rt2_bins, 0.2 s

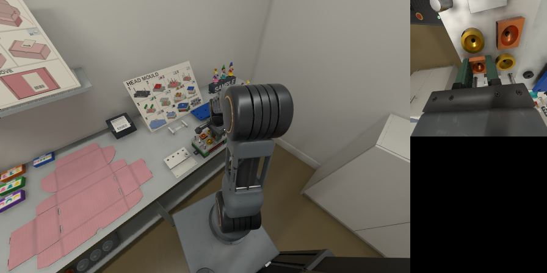R 402 -132 72, 0 -1 -100, 97 23 -1, 27. Base. Head -27 49. Camera 9 131 612, 58 -30 -76, -45 -89 0

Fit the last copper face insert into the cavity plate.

0 128 128 128 128 128 128 140 128 128 128 128 128
